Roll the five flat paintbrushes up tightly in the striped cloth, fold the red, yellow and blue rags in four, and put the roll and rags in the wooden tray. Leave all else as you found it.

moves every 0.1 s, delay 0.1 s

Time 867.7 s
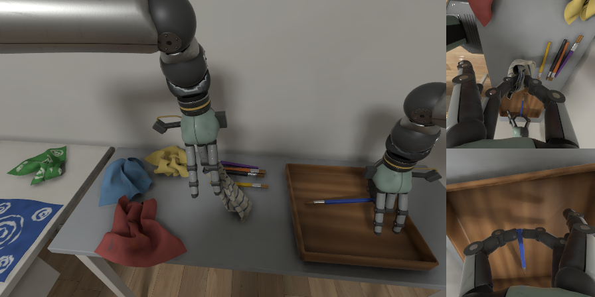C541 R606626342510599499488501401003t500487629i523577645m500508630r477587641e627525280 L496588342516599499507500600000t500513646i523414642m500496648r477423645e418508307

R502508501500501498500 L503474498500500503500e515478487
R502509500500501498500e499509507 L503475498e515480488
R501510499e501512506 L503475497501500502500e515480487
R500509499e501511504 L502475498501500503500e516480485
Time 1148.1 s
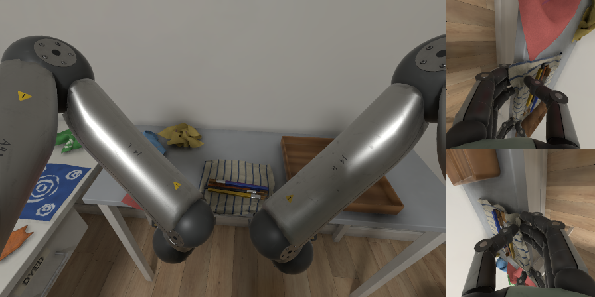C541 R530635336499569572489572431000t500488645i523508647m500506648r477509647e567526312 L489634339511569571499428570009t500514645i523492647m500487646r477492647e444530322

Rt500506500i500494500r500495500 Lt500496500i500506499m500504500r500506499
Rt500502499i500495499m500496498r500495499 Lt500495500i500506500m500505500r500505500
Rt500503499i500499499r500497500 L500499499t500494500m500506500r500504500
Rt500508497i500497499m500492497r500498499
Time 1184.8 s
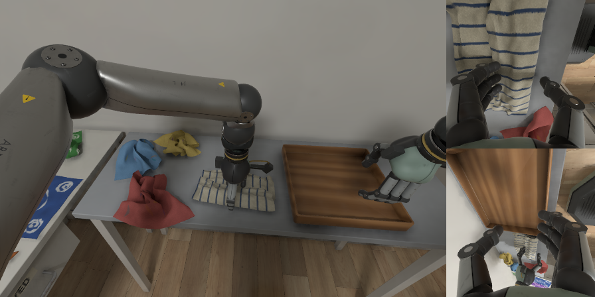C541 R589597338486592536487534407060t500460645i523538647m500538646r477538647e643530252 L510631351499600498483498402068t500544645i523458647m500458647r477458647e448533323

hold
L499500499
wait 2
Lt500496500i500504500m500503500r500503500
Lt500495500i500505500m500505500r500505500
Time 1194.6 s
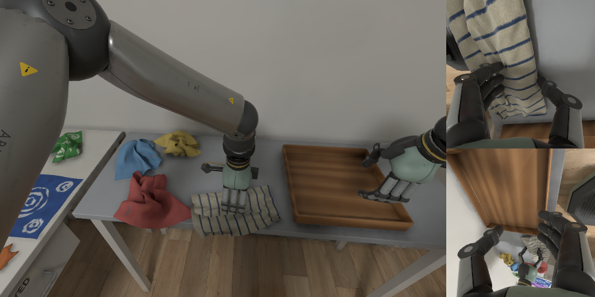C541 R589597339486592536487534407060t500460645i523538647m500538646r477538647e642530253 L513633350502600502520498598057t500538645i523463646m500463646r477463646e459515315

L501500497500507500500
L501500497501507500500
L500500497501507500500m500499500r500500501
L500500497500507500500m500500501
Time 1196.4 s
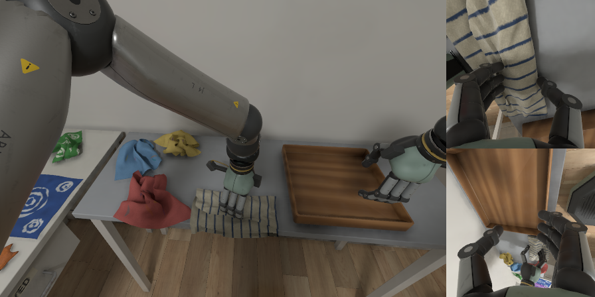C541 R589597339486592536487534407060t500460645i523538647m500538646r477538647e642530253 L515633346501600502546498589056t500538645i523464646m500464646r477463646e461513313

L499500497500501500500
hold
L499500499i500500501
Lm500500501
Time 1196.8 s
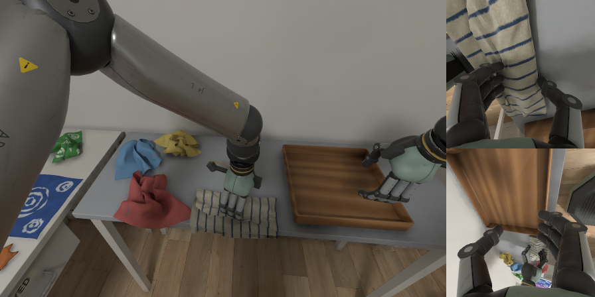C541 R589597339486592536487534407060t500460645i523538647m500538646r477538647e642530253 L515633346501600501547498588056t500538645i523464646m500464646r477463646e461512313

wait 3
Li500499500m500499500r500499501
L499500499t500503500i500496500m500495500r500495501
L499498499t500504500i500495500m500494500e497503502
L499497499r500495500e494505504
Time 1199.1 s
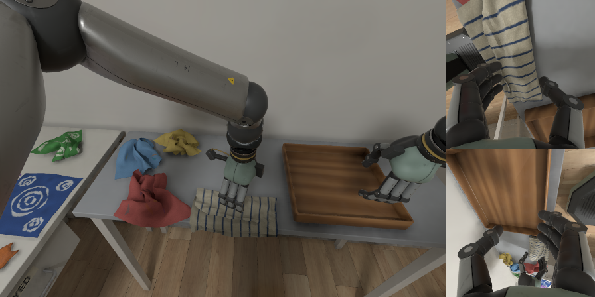C541 R589598338486593535487533407060t500460645i523538647m500538646r477538647e642530251 L515623345501600501546498589064t500542645i523460647m500460647r477460647e454512312

B474500499
hold
hold
hold
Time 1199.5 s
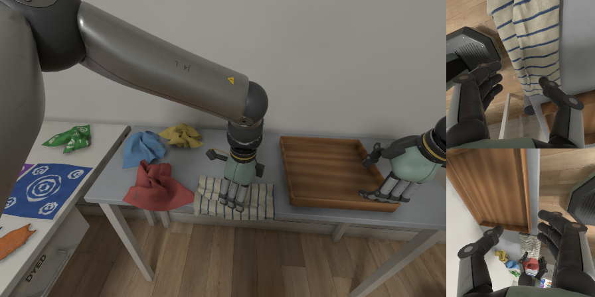C540 R589596340486592537487535407060t500460645i523538647m500538646r477538647e643530256 L515621347501600503547497588064t500542645i523460647m500460647r477460647e454512317

hold
hold
hold
hold
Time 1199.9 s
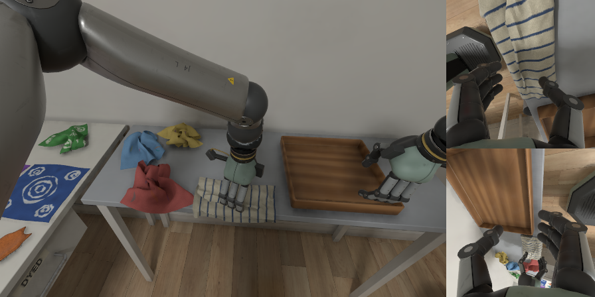C541 R589597338486592536487534407060t500460645i523538647m500538646r477538647e642530252 L515622345501600501546498589064t500542645i523460647m500460647r477460647e454512313

hold
hold
hold
R495500498501500500500 L497498498501499499500t500498500i500502500m500502500r500502500
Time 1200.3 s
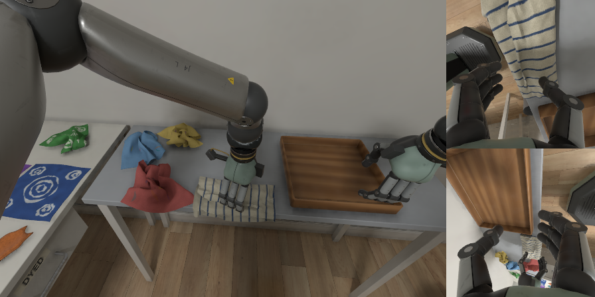C541 R589597339486592536487534407060t500460645i523538647m500538646r477538647e642530253 L515622346501600502546498589064t500542645i523460647m500460647r477460647e454512314

R490502497502500499500 L494498497503498499500t500496500
R482505497503501499500 L489498497505496498500t500499500i500501500r500501500
R475508497505501498500 L484498497508494497500t500497500i500502500m500502500r500502500
R469511496506501498500 L481498496510492496500t500501500i500501500m500501500r500501500
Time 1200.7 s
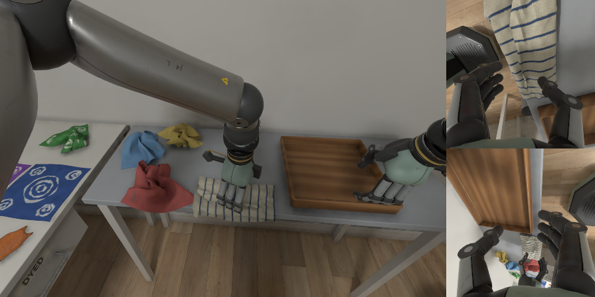C541 R585599338487592538487536408060t500460645i523538647m500538646r477538647e642530254 L512622345503600506543494590060t500540645i523461647m500461647r477461647e450511314

R465513496507501498500 L479497495511491496500t500501500
R464513496508501498500e487489524 L478497495511491496500t500501500
R463514496508501498500 L478497495511491496500
R463514495507501498500 L478498495511491496500
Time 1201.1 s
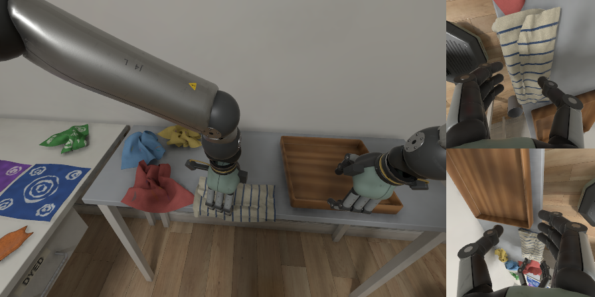C541 R571605337491588547487546412060t500460645i523538647m500538646r477538647e638526262 L504621344507597522531477592060t500540645i523462647m500462647r477462647e440508312

R464513495507500498500 L480500494511491496500
R464513496507500498500 L482502494511491496500
R464514496507501497500e454486548 L483503493512492495500
R465516497508501497500e445488550 L485506492513494495500e497507504
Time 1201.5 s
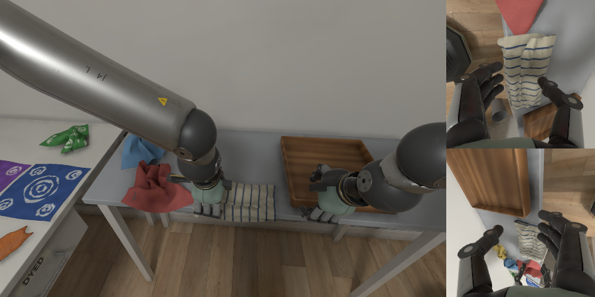C541 R556611335494582556487555418060t500460645i523538647m500538646r477538647e626521279 L496621342508592539516460590060t500540645i523462647m500462647r477462647e433507311

R466519497508501498500e440495548 L486508492514496496500e502514510
R469523497507501499500 L489510491514496496500e510518513
R472525498507501498500 L490511491514496495500e518520513
R475522498507501498500e430510533 L492510492513497496500e527517512
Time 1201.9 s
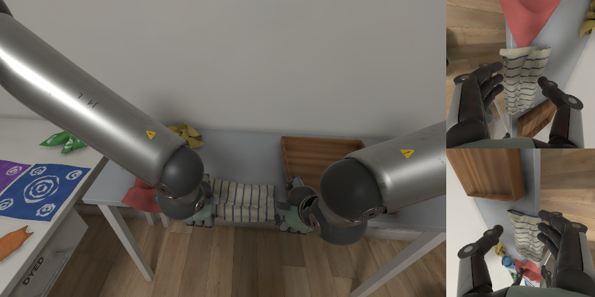C541 R542620334497576565488564425060t500460645i523538647m500538646r477538647e600518299 L491624340510581557506442581060t500540645i523462647m500462647r477462647e435512314

R478519497506501499500e430504522 L494508493511498497500
R484514497505500499500e443499512 L495506494508498498500
R491507498e464499504 L497503496505498498500
R496502499e486499500
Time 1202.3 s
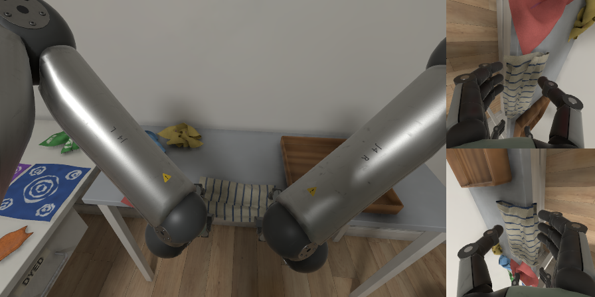C541 R532628333499570572489571431060t500460645i523538647m500538646r477538647e571520309 L488628337512571570500430571060t500540645i523462647m500462647r477462647e447518317

R499501499e498500500
Re503502500
hold
hold
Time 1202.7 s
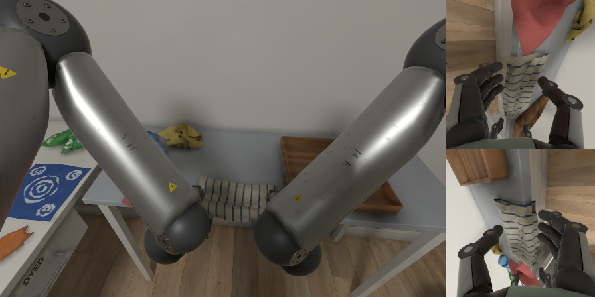C541 R531629334500569572489572431060t500460645i523538647m500538646r477538647e566520309 L488629337512569571499428570060t500540645i523462647m500462647r477462647e450518318

hold
R501499498
L501499498
hold
hold
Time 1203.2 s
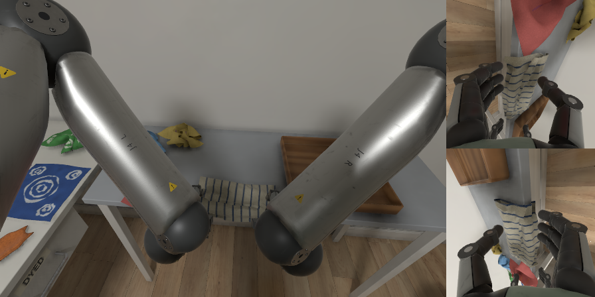C541 R532629333499569572489571431060t500460645i523538647m500538646r477538647e567520309 L488628337512569571499428570060t500540645i523462647m500462647r477462647e450518318

hold
R500502499 L500502499
R500505499 L500506499
R500510500501501500500 L500511500501500501500
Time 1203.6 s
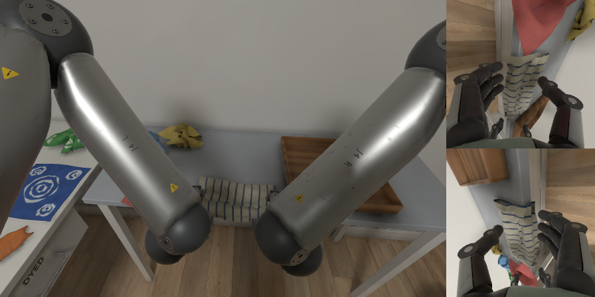C541 R532630333500569572489571431060t500460645i523538647m500538646r477538647e567520310 L488629337512569571499429570060t500540645i523462647m500462647r477462647e450519318

R500514502 L501515502
R501517504 L501519505
R501516507 L501519509e482523510
R501512511 L502513512e467524510
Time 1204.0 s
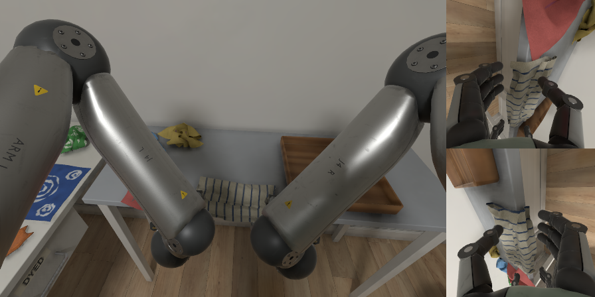C541 R532636335500569572488572432060t500460645i523538647m500538646r477538647e565526312 L488636339511569572499428569060t500540645i523462647m500462647r477462647e452525320

R500506514e526510501 L502507513e462521508
R500502510e528510500 L501502510500501500500e470514504
R501500505e521509500 L502500506e479508501
R501500502e513506500
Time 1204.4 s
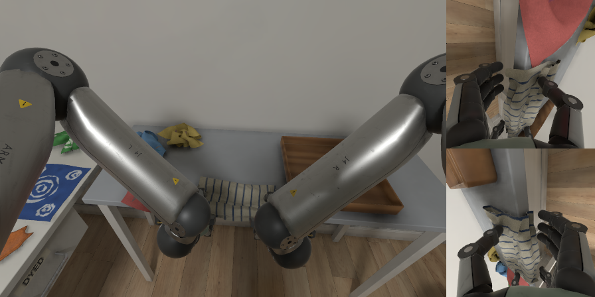C541 R532639340500569572488572431060t500460645i523538647m500538646r477538647e573531313 L488640344511569571500428570060t500540645i523462647m500462647r477462647e440534323

R500499500e506502500 L500499500
Re503499499
hold
hold
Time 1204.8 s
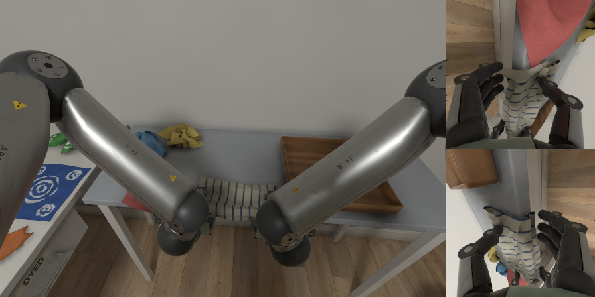C541 R532639341500569573488572432060t500460645i523538647m500538646r477538647e575533313 L488640345511569571500428570060t500540645i523462647m500462647r477462647e438535323

hold
R500498499 L501497498
R500496499500500501500 L501495498500500499500
R500493499 L501492499
R499490500500499500500 L501489499500499499500
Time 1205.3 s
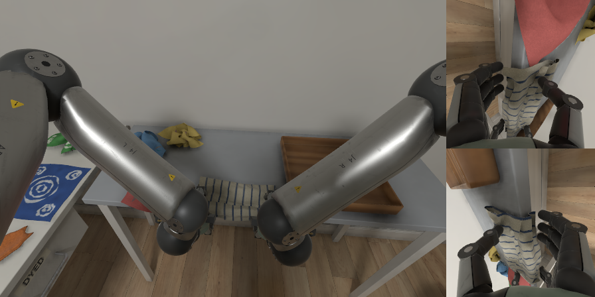C541 R532639341499569572488572432060t500460645i523538647m500538646r477538647e576532313 L488639345512569571499428570060t500540645i523462647m500462647r477462647e437534323

R499487500 L500486498
R500487498 L500486496
R500487497 L500486496
R500489497 L500488496
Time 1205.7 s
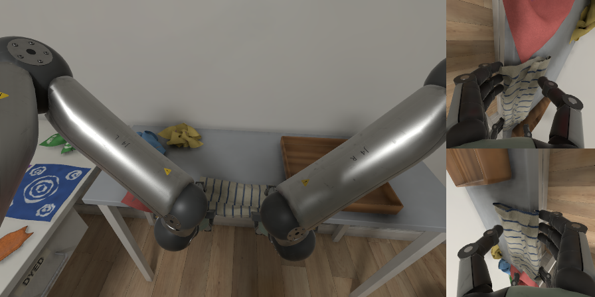C541 R532633341499569572489572431060t500460645i523538647m500538646r477538647e578528311 L489633344512569571498428570060t500540645i523462647m500462647r477462647e437530322

R500492497 L500491498
R500494498 L500494499
hold
hold
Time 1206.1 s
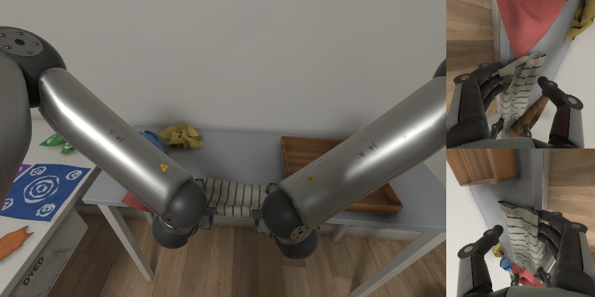C541 R532631341499569572489572431060t500460645i523538647m500538646r477538647e578525310 L488630344512569571498428570060t500540645i523462647m500462647r477462647e436527321

hold
R499500498t500504500i500496500m500497500r500496500 L500500498t500497500i500504500m500504500r500504500
R499501497t500505500i500495500m500495500r500495500 L500501497t500495500i500505500m500505500r500505500
R499501497t500505500i500495500r500495500 L500501496i500505500m500505500r500505500
R500501497t500505500i500495500m500495500r500495500 L501501497t500495500i500505500m500505500r500505500
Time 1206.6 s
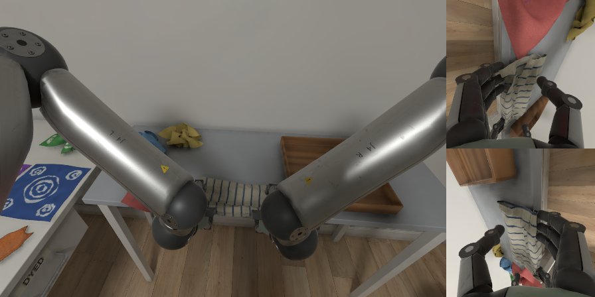C541 R532631340499569572489572431054t500463645i523534647m500535646r477534647e578525310 L488630344512569571498428570054t500537645i523465647m500466647r477465647e437527321

R500501497t500505500i500495500m500495500r500495500 L501501497t500495500i500505500m500506500r500506500
R499501497t500505500i500495500r500495500 L500501497t500495500i500505500m500506500r500506500
R499501497t500505500i500494500m500496500r500495500 L500501497t500495500i500506500m500506500r500506500
R499501497t500505500i500494500m500496500r500495500 L500501497t500495500i500506500m500506500r500506500
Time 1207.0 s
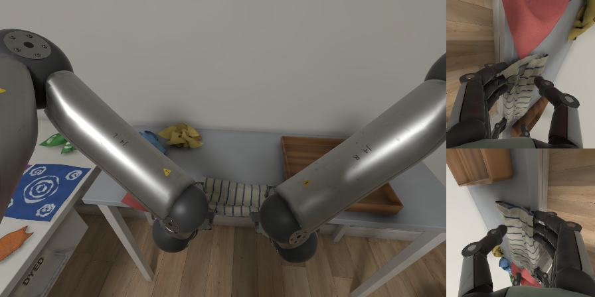C541 R532632339499569572488572431045t500468645i523529647m500530646r477529647e577526311 L489631343512569571498428570042t500532645i523471647m500472647r477472647e438528321

R500501497t500505500i500494500m500496500r500495500 L500501497t500495500i500506500m500506500r500506500
R500502497t500505500i500494500m500496500r500495500 L500501497t500495500i500506500m500506500r500506500
R500502497t500505500i500494500m500496500r500495500e497500500 L500502496t500495500i500506500m500506500r500506500
R499501497t500505500i500494500m500496500r500495500 L500502496t500495500i500506500m500506500r500506500
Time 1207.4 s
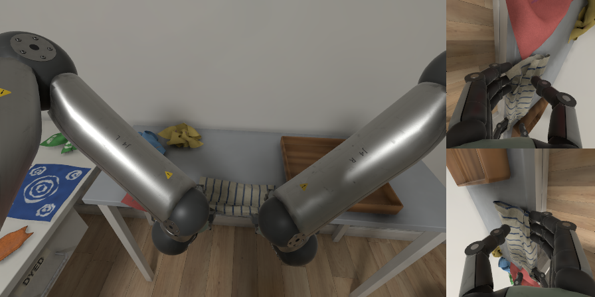C541 R532633339499569572489572431034t500473645i523522647m500525646r477523647e576527311 L489632342512569571498428570030t500527645i523478647m500479647r477479647e439529321

R499501497t500505500i500494500m500496500r500495500 L500501497t500495500i500506500m500506500r500506500
R499501497t500505500i500494500m500496500r500495500 L500501497t500495500i500506500m500506500r500506500
R500502496t500505500i500494500m500496500r500495500 L500502496t500495500i500506500m500506500r500506500
R500502496t500505500i500494500m500496501r500495500 Lt500495500i500506500m500506500r500506500
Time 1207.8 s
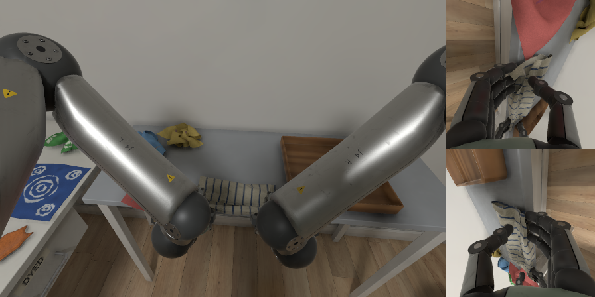C541 R532633338499569572489572431024t500479645i523515647m500521646r477517647e574527311 L489633341512569571498428570018t500521645i523485647m500486647r477486647e440529322

R499502497t500505500i500494499m500496500r500495500 L500501497t500495500i500506500m500506500r500506500
R499501497t500505500i500494500m500495500r500495500 L500502496t500495500i500506499m500506499r500506499
R500501496t500505500i500494500m500495500r500494500 L500502496t500495500i500506499m500507499r500506499
R500502496t500505500i500495500m500495500r500494500 L501501496t500495500i500506500m500506500r500506500
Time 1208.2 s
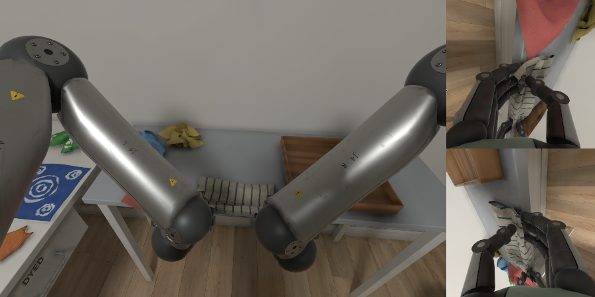C541 R532634337499569572489572431014t500484645i523508647m500516647r477511647e572527312 L489634340512569571498428570005t500516645i523492647m500493647r477492647e442530322

R499502497t500505500i500494500m500495500r500494500 L500501497t500495500i500505500m500505500r500505500
R499501497t500505500i500494500m500495500r500494500 L500501497t500495500i500505500m500505500r500505500
Rt500505500m500495500r500494500 Lt500494500i500504500
Rt500505500m500495500r500495499 Lt500493499
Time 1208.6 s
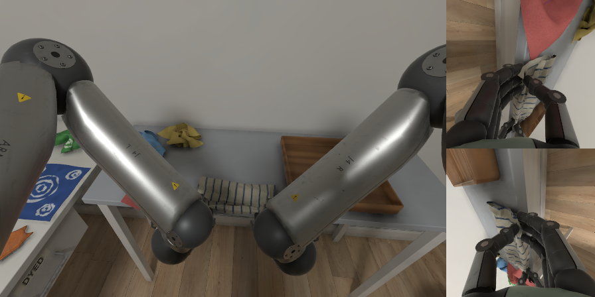C541 R531635336499569572489572431003t500490645i523502647m500510647r477505647e571528312 L489634339512569571498428570000t500513646i523498647m500496648r477498647e443531322

Rt500505500m500495500 Lt500494498i500502499m500505498r500502499
Rt500505500m500494500 Lt500489495i500504498m500509496r500504498
Rt500506499m500493499 Lt500485493i500506497m500511495r500506497
Rt500504498i500499499m500495498 Lt500484492i500506497m500512494r500506497
Rt500508496i500497498m500493497r500497499
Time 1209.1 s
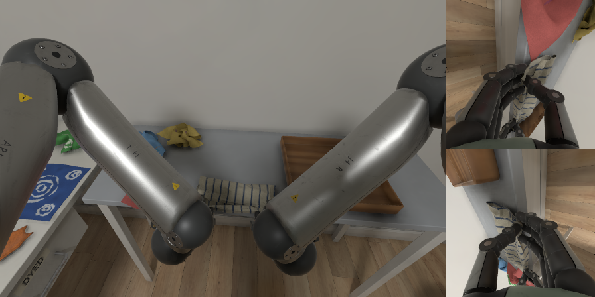C541 R531635336499569572489572431000t500492646i523500647m500509649r477501646e570528312 L489634339512569571498428570000t500512646i523503645m500495649r477503645e444531322

Li500502499r500502499
Rm500492497r500497499 Lm500513495
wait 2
Rt500508497i500498499
Rt500509496
Ri500498499m500491496r500498499
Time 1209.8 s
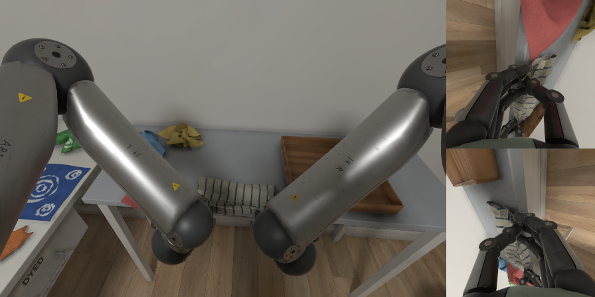C541 R531635336499569572489572431000t500493646i523498645m500509649r477498646e570528312 L489634339512569571498428570000t500509645i523506643m500493649r477506643e444531322

Rt500510495
Rt500511495i500498499m500490496r500497499
Rt500512495
Rt500513494i500498499m500489496r500497499 Le508489497
Rm500488495 Le517480494
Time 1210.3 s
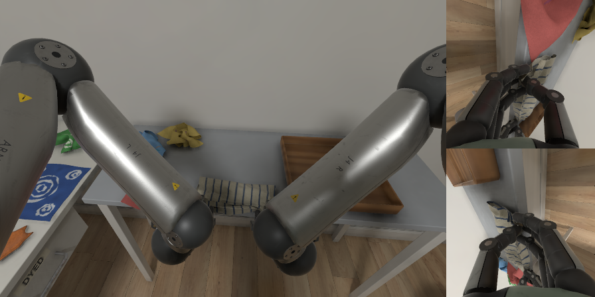C541 R531635336499569572489572431000t500493646i523496644m500510648r477497645e571528312 L489634339512569571498428570000t500509645i523506643m500493649r477506643e444531322

Rt500514493i500498499r500497498 L500499499e521478491
Rm500487495r500497498 Le522478490
L499499499e520481490
R500497500 L499497499e507490495
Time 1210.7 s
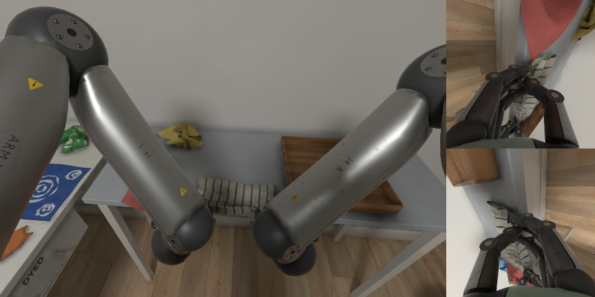C541 R531635336499569572489572431000t500494645i523494644m500510648r477497645e570529312 L489635339512569571498428569000t500509645i523506643m500493649r477506643e453522319

R500494500 L499495500e491498500
R500489501 L500491501500500501500e482498502
R501485502499501500500 L500487503499500501500e476496500
R502484505495501499500 L501483506496500501500e459494499
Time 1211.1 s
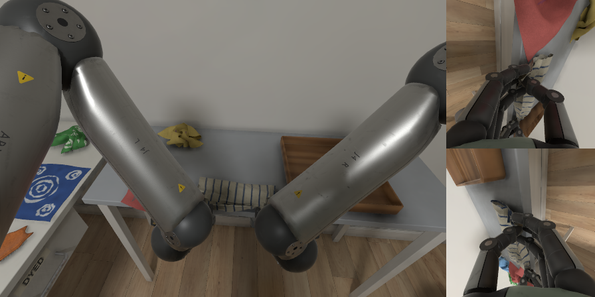C541 R531632337499569572488572431000t500494645i523494644m500510648r477497645e572527311 L489632340512569571499428570000t500509645i523506643m500493649r477506643e453519318

R501484507492500499500 L502482509493501502500e446496498
R501485509491499500500 L502482511491501502500e446500496
R501486510490499500500 L501484512490501502500
R501489509489499500500 L501487511489501502500
